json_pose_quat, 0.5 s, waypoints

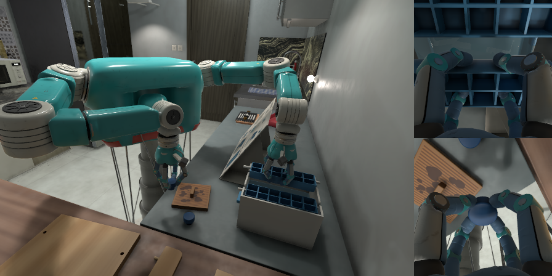R 371 -74 108, 6 -1 -100, -71 -70 -4, 27, tips 0 -19 121, 19 0 122, 0 21 122, -21 0 122. L 548 198 130, 0 -1 -100, -16 -99 1, 41, tips 0 25 122, 25 0 122, 0 -29 122, -30 0 122. Base. Camera 856 -293 504, -74 53 -42, 57 82 4
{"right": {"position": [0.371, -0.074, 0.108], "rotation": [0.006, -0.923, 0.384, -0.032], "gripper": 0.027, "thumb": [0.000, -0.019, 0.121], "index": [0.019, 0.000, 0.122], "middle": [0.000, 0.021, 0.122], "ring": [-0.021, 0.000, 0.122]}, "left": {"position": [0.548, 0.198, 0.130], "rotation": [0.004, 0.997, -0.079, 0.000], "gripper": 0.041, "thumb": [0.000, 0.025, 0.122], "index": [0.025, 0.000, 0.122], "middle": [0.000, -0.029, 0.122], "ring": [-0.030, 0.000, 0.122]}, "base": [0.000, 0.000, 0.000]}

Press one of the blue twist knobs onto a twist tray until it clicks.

{"right": {"gripper": 0.012, "thumb": [-0.001, -0.005, 0.114], "index": [-0.001, 0.002, 0.112], "middle": [-0.005, -0.006, 0.106], "ring": [0.007, 0.002, 0.105]}, "left": {"position": [0.547, 0.197, 0.103], "gripper": 0.026, "thumb": [0.001, 0.011, 0.116], "index": [-0.008, -0.009, 0.102], "middle": [0.004, 0.006, 0.102], "ring": [0.002, -0.010, 0.105]}, "base": [0.000, 0.000, -0.001]}
